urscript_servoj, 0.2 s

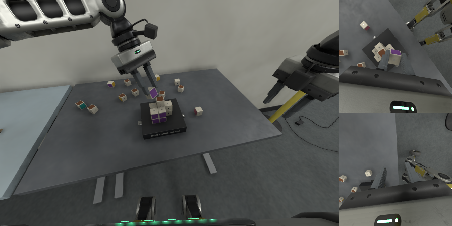R joints 123 77 -107 122 104 -99 -66, 339 -325 1011, 0 0 -100, -94 -34 0, 51. L joints 106 31 -97 90 126 -81 -74, 427 50 1021, -23 -35 -91, -77 64 -6, 30. Torso joints 374. Base. Head -2 49. Camera 118 -2 1245, 66 -2 -75, -3 -100 0
servoj([2.1470, 1.3522, -1.8680, 2.1270, 1.8124, -1.7348, -1.1455]) # right
rq_move(138) # right
servoj([1.8493, 0.5380, -1.6910, 1.5674, 2.1984, -1.4153, -1.2861]) # left
rq_move(185) # left
set_torso([0.374])
set_base([0.000, 0.000, 0.0000])
set_head([-0.0312, 0.8504])

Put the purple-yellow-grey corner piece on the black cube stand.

servoj([2.1480, 1.3535, -1.8674, 2.1266, 1.8130, -1.7352, -1.1467]) # right
servoj([1.8785, 0.3930, -1.7114, 1.6248, 2.0793, -1.3777, -1.3385]) # left
rq_move(210) # left
set_base([0.000, 0.000, -0.0002])
